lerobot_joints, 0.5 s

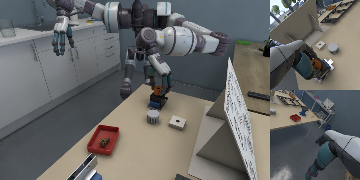R joints 37 116 4 133 82 -51 56, 594 -359 982, 0 0 -100, 100 0 0, 119, tips 21 -14 152, 30 130 154, 6 130 155. L joints 113 39 -76 111 47 -115 109, 759 163 842, 0 0 -100, -64 -77 0, 37, tips 22 -28 153, 34 -85 155, 9 -84 155. Torso joints 278. Base. Camera 1468 123 1240, -86 -9 -50, -11 99 0
{"right_j1.pos": 37.2, "right_j2.pos": 115.7, "right_j3.pos": 4.4, "right_j4.pos": 133.4, "right_j5.pos": 81.8, "right_j6.pos": -51.3, "right_j7.pos": 55.6, "right_grip.pos": 100, "right_thumb_x.pos": 21.3, "right_thumb_y.pos": -13.6, "right_thumb_z.pos": 151.9, "right_index_x.pos": 30.0, "right_index_y.pos": 129.6, "right_index_z.pos": 153.6, "right_middle_x.pos": 5.7, "right_middle_y.pos": 130.3, "right_middle_z.pos": 154.5, "left_j1.pos": 113.2, "left_j2.pos": 39.1, "left_j3.pos": -76.3, "left_j4.pos": 110.8, "left_j5.pos": 47.4, "left_j6.pos": -114.5, "left_j7.pos": 109.4, "left_grip.pos": 31, "left_thumb_x.pos": 21.8, "left_thumb_y.pos": -27.6, "left_thumb_z.pos": 153.1, "left_index_x.pos": 33.7, "left_index_y.pos": -84.7, "left_index_z.pos": 154.8, "left_middle_x.pos": 9.1, "left_middle_y.pos": -84.4, "left_middle_z.pos": 154.9, "t1.pos": 277.6, "forward.pos": 0.0, "left.pos": 0.0, "turn_left.pos": 0.0}

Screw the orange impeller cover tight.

{"right_j1.pos": 37.4, "right_j2.pos": 115.6, "right_j3.pos": 4.3, "right_j4.pos": 133.5, "right_j5.pos": 81.8, "right_j6.pos": -51.3, "right_j7.pos": 55.7, "right_grip.pos": 100, "right_thumb_x.pos": 21.2, "right_thumb_y.pos": -13.5, "right_thumb_z.pos": 151.9, "right_index_x.pos": 30.0, "right_index_y.pos": 129.5, "right_index_z.pos": 153.6, "right_middle_x.pos": 5.7, "right_middle_y.pos": 130.2, "right_middle_z.pos": 154.5, "left_j1.pos": 114.8, "left_j2.pos": 40.4, "left_j3.pos": -78.3, "left_j4.pos": 111.9, "left_j5.pos": 47.7, "left_j6.pos": -111.3, "left_j7.pos": 106.6, "left_grip.pos": 16, "left_thumb_x.pos": 23.0, "left_thumb_y.pos": -49.3, "left_thumb_z.pos": 147.8, "left_index_x.pos": 31.9, "left_index_y.pos": -72.5, "left_index_z.pos": 151.2, "left_middle_x.pos": 8.2, "left_middle_y.pos": -72.4, "left_middle_z.pos": 150.2, "t1.pos": 277.8, "forward.pos": 0.0, "left.pos": 0.1, "turn_left.pos": 0.0}
